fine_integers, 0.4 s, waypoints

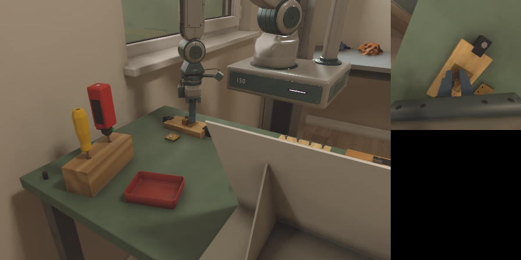R 345 -149 43, 0 0 -100, 74 68 0, 14. Base. Camera 1023 386 426, -71 -55 -45, -61 79 -1
34478,-14937,4286,12598,28748,-28,1395,0,0,0

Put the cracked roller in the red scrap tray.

34490,-14937,4762,12597,28748,-30,723,2,0,0
